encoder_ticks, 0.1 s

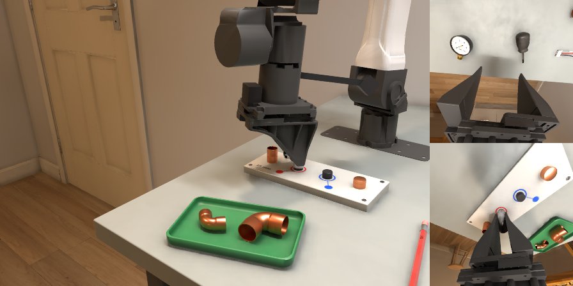R joints -11 -6 130 51 92 20, 268 -329 33, 8 -4 -100, 52 86 0, 16. L joints 1 26 74 82 91 0, 399 298 117, -2 2 -100, 1 100 2, 75. Camera 736 -18 281, -64 -67 -37, -71 70 -5
1928,1984,3523,2631,3092,2281,16,2059,2344,2885,2976,3086,2050,75

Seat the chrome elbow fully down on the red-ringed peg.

1915,2039,3490,2656,3074,2266,6,2059,2344,2885,2976,3086,2050,75
